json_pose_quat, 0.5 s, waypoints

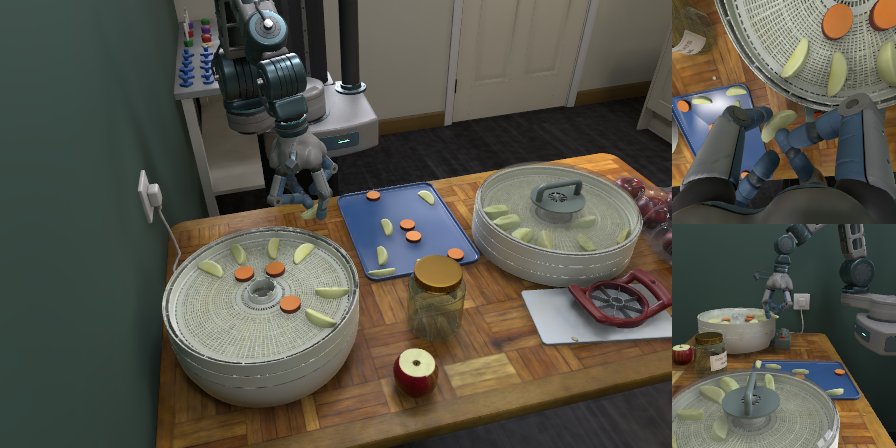R 490 -40 171, 10 8 -99, -81 -57 -13, 12, tips 0 -34 163, 21 0 125, 0 -3 147, -21 0 125. Base. Camera 1352 -114 772, -79 12 -60, 18 98 -5
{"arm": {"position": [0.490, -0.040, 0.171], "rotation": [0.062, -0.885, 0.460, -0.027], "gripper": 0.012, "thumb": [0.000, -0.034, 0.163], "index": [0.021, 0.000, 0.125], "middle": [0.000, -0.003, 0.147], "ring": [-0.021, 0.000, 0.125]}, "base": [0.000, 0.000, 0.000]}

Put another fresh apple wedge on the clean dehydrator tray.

{"arm": {"position": [0.582, -0.192, 0.189], "rotation": [0.034, -0.718, 0.689, -0.091], "gripper": 0.000, "thumb": [0.000, -0.030, 0.162], "index": [0.020, 0.000, 0.124], "middle": [0.000, -0.006, 0.144], "ring": [-0.020, 0.000, 0.124]}}
